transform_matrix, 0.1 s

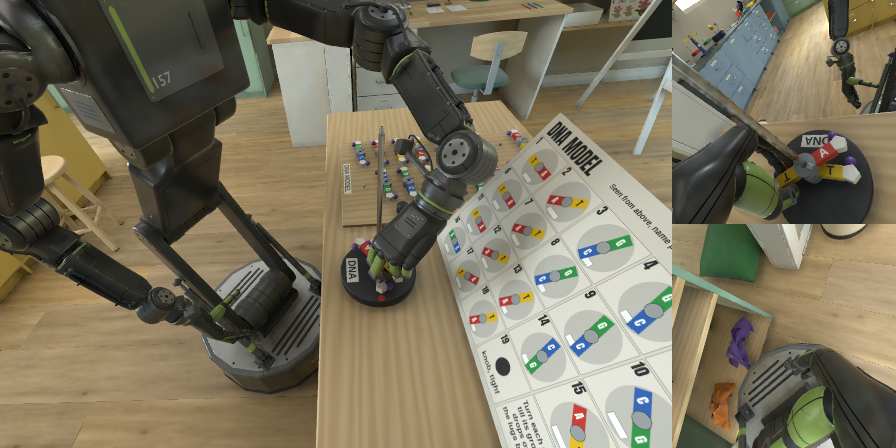R 121 -144 545, 10 87 -48, 43 -47 -77, 96, tips 15 -12 123, 21 106 124, 4 106 125, -13 107 122, -28 104 102. L 501 -22 858, -7 2 -100, 39 92 0, 18, tips 15 -30 124, 24 -64 125, 7 -64 125, -10 -43 56, -22 -41 51. Base. Camera 620 -332 1307, -41 57 -71, 85 52 -8
right matrix: 0.898 0.428 0.101 0.121 0.127 -0.473 0.872 -0.144 0.421 -0.770 -0.479 0.545; gripper: 0.096; thumb: 0.015 -0.012 0.123; index: 0.021 0.106 0.124; middle: 0.004 0.106 0.125; ring: -0.013 0.107 0.122; little: -0.028 0.104 0.102
left matrix: -0.918 0.390 -0.069 0.501 0.390 0.921 0.024 -0.022 0.072 -0.005 -0.997 0.858; gripper: 0.018; thumb: 0.015 -0.030 0.124; index: 0.024 -0.064 0.125; middle: 0.007 -0.064 0.125; ring: -0.010 -0.043 0.056; little: -0.022 -0.041 0.051
base: 0.000 0.000 0.000

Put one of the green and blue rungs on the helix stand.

right matrix: 0.898 0.428 0.101 0.121 0.127 -0.472 0.872 -0.144 0.421 -0.770 -0.479 0.545
left matrix: -0.923 0.378 -0.069 0.506 0.378 0.926 0.023 -0.024 0.073 -0.005 -0.997 0.879; gripper: 0.029; thumb: 0.015 -0.025 0.124; index: 0.024 -0.068 0.125; middle: 0.007 -0.069 0.125; ring: -0.010 -0.040 0.060; little: -0.021 -0.040 0.056
